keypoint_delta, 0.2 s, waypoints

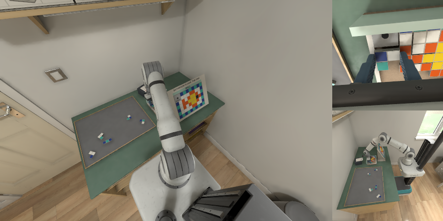R -124 775 712, 8 99 -12, 81 0 59, 43. Base. Head -36 51. Camera 827, 0 78 63, 100 0 0

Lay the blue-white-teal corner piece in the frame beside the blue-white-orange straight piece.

R500504500503501503496501498 B500500500
